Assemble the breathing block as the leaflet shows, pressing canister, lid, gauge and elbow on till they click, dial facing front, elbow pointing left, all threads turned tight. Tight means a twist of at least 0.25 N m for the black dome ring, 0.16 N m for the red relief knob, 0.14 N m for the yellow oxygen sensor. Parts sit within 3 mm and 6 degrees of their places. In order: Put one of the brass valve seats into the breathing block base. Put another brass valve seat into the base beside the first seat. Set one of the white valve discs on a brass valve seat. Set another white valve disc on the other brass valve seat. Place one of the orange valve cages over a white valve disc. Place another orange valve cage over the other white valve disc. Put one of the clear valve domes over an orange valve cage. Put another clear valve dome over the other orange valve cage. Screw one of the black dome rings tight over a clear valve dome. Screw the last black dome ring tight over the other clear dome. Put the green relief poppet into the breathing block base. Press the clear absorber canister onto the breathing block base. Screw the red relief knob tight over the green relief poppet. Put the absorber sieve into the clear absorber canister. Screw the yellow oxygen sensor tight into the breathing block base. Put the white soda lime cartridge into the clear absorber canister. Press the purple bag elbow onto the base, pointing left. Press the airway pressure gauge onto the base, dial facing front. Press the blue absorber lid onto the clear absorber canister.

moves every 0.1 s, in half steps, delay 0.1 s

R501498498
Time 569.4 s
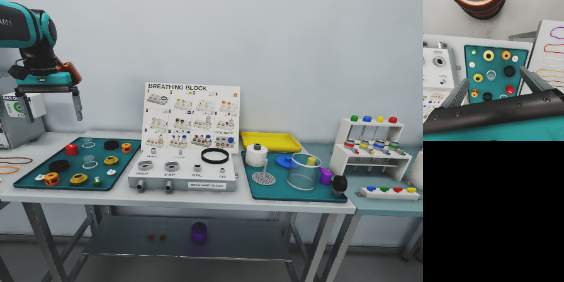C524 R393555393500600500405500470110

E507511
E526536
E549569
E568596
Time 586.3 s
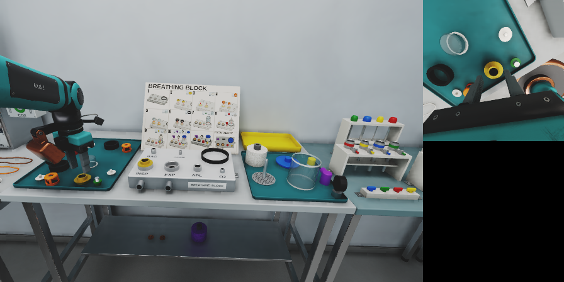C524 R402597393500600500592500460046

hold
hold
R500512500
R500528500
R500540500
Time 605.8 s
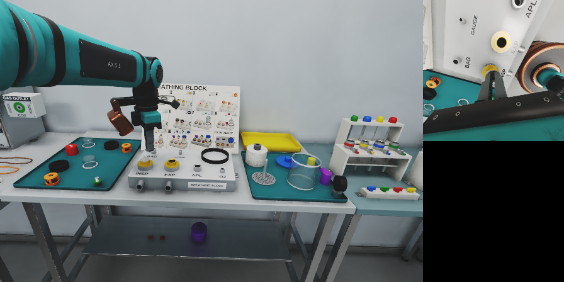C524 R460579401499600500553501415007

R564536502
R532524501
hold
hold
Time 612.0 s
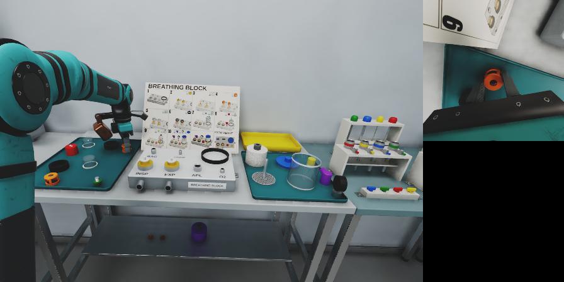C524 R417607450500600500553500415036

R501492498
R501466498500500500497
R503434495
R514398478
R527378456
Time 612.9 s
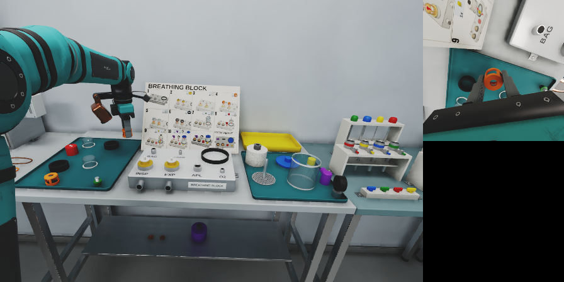C524 R425584439500600500553500415036

R590480365
R590492365
R587500370
R582506379
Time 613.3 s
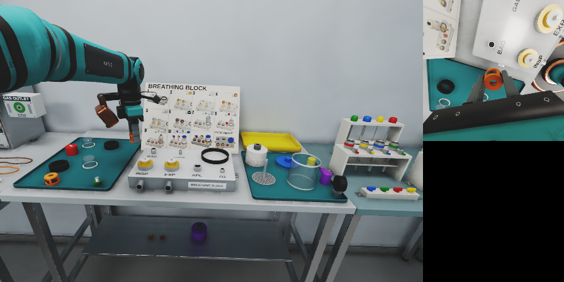C524 R440581418499600500553500415036

R565512402
R547516428
R526514457
hold
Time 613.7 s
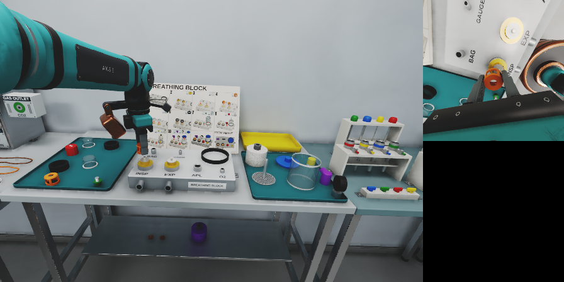C524 R450583403499600500553500415036

hold
hold
hold
R501506498
R501514498
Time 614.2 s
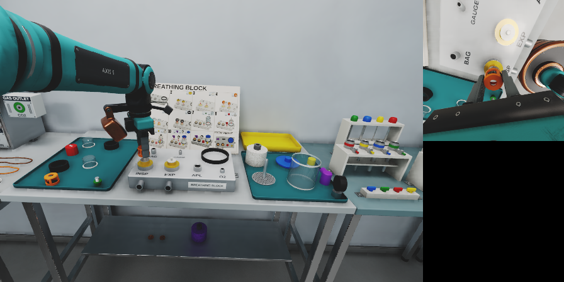C524 R451584401500600500553500415036

R499524497
R499530497
R499532497
R499530497
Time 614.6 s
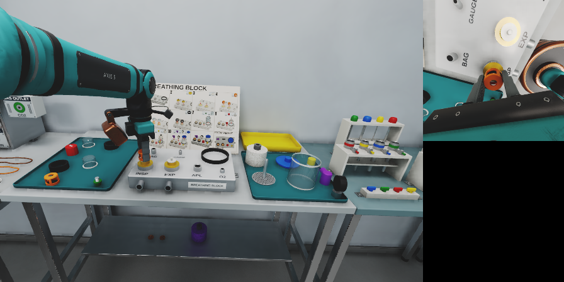C524 R451588401500600500553500415036

R499520497
hold
hold
hold
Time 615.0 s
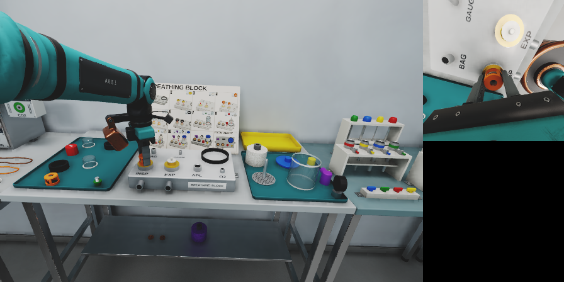C524 R451591401500600500553500415036

R498500499500500500515
hold
hold
hold
R499480497
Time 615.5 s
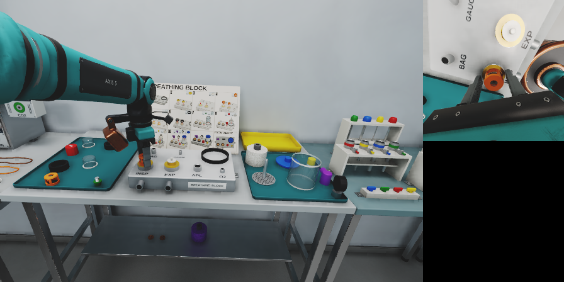C524 R451592401500600499553500415051

R498450496501498498500
R480422495503494499500
R450406490502486501500
R412414485500476500500
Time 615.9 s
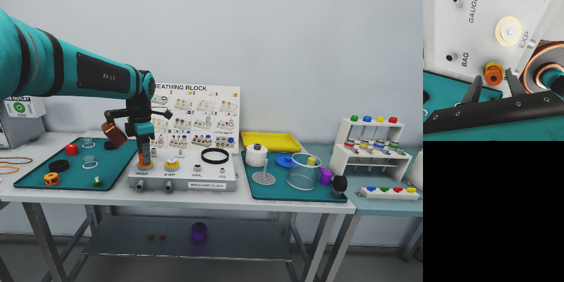C524 R451586401500600500553500415051

R377436479500466500500
R354462475500460500500
R342482475500456500500
R337492474500454500500
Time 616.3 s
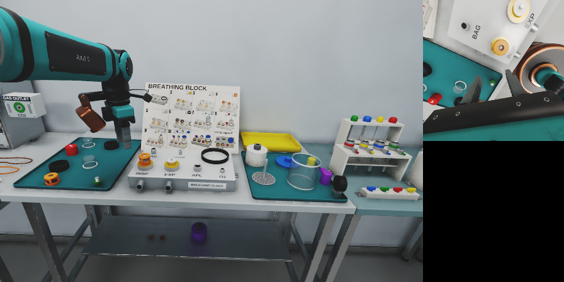C524 R434575399500600500566500425051

R336498475499454501500
R336498474500454503500
R335500474500454503500
R345514475501458502500
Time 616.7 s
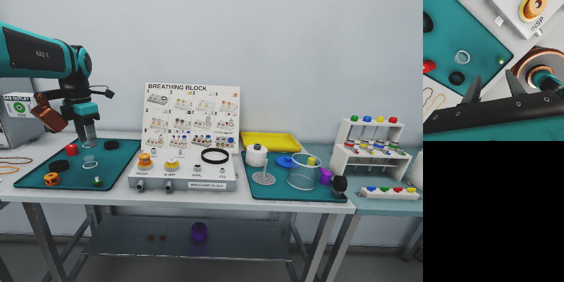C524 R408574395501600500583499444051

R360538476500462500500
R390570482498470501500
R422600487499478503500
R454608492499486503500
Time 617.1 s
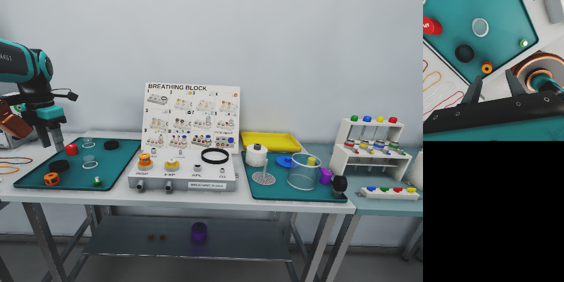C524 R385579391501600500593499463051

R479598495
R492568496
R499538496
hold
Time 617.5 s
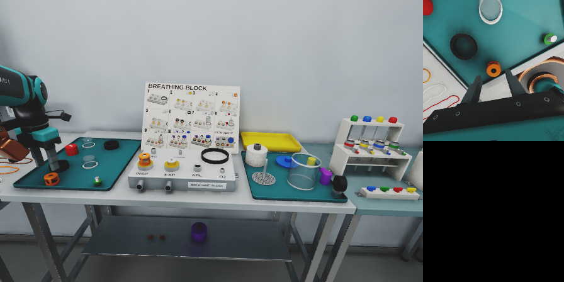C524 R379595391500600500595499469051

hold
hold
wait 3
R504498499
hold
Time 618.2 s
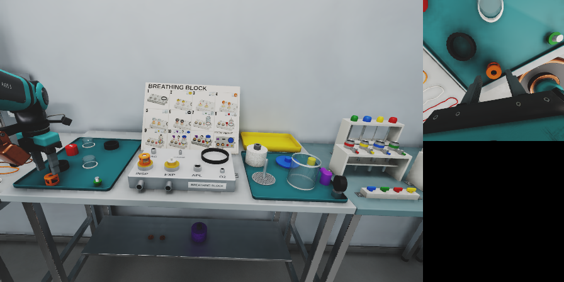C524 R379597390500600500595500469051

hold
hold
hold
R502518499
R502538499
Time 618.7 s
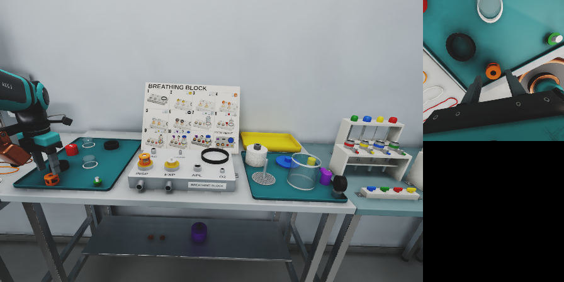C524 R379597391500600500595500469051

R500554500
R499554498
R501538497
R501520497
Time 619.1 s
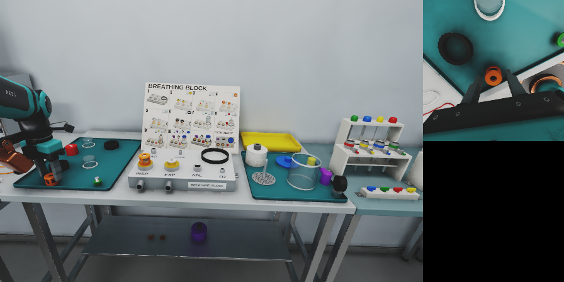C524 R379604391500600500595500469051

hold
hold
hold
R500498500500500500482
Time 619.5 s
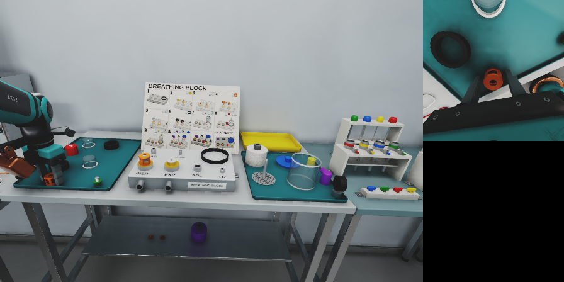C524 R379607391500600500595500469051

hold
hold
R501498497
R501494497
R501468497
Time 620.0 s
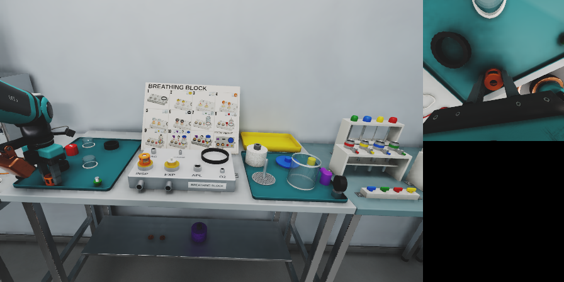C524 R379607391500600500595500469036

R504436499
R519398500502502499500
R543376503
R578380506500504500500
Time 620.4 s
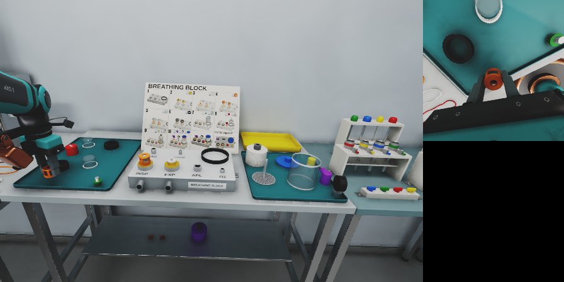C524 R381597391500600500595500469036

R607398511500506500500
R634428514500508500500
R648450516500510500500
R657472516500510500500
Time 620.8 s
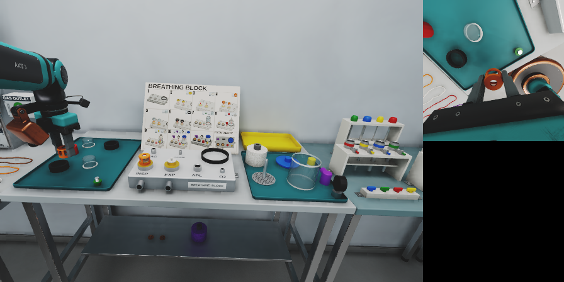C524 R397581393500600500594500466036

R660486517499510498500
R661494516501510497500
R662498516501510497500
R661500516501510497500
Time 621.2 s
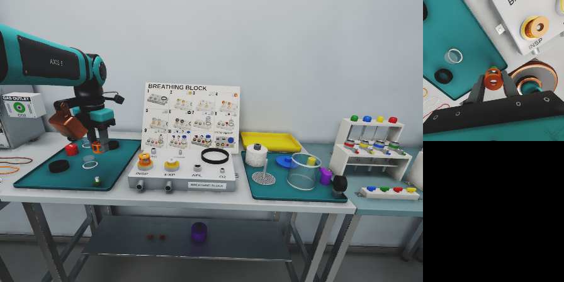C524 R422579396499600500592501461036

R662500516499510498500
R661500517499510498500
R660502515499510498500
R654508514501510497500
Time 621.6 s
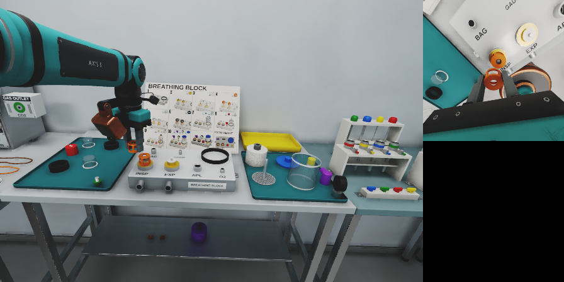C524 R448579399499600500590501456036

R640514512501510497500
R611522510
R579528507
R543522504
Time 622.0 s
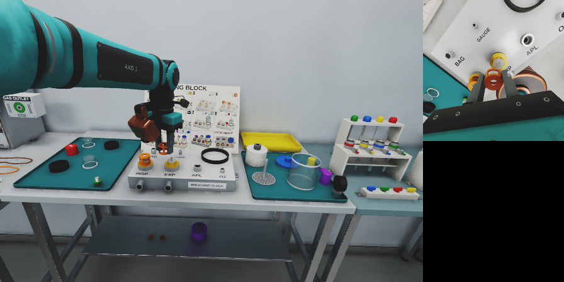C524 R470581401499600500587501451036

hold
hold
hold
hold
hold
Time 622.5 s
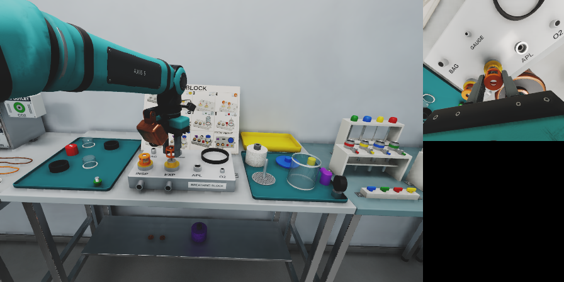C524 R473583401500600500587500451036

R499498498
hold
R496498497
hold
hold
R499498498
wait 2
R499506498
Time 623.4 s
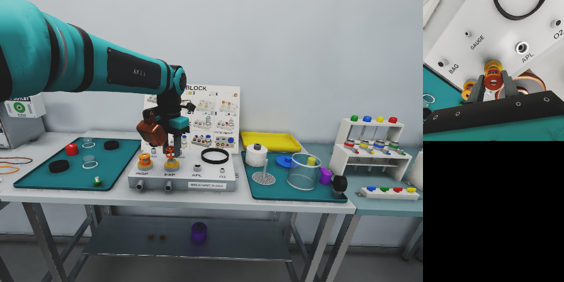C524 R473584401500600500587500451036

R499514498
R499524498
R499530498
R499532498
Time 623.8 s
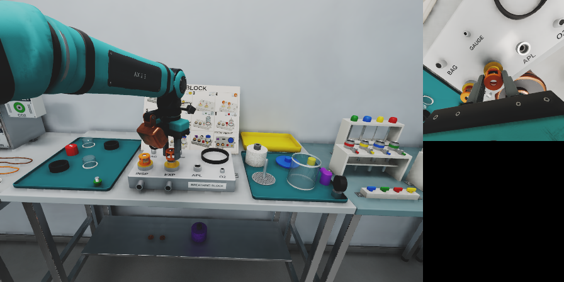C524 R473586401500600500587500451036

R499530498
R499520498
hold
hold
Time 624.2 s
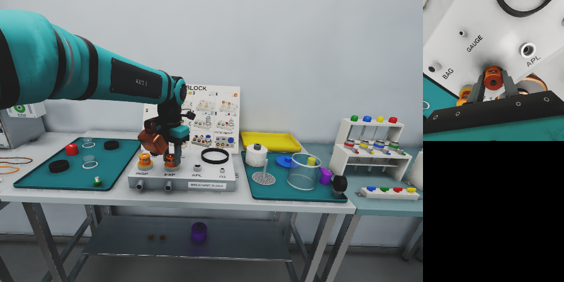C524 R473591402500600500587500451036

hold
R498500497500502500521
hold
hold
hold
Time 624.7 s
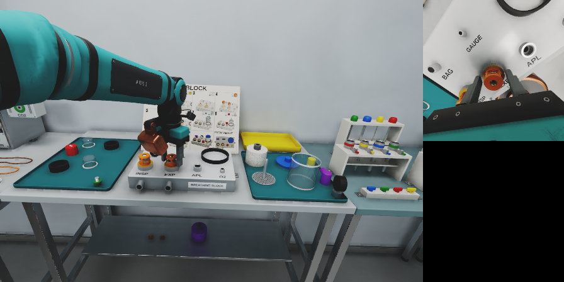C524 R473592401500600500587500451057

R499480498
R499452498
R487422501
R464402505
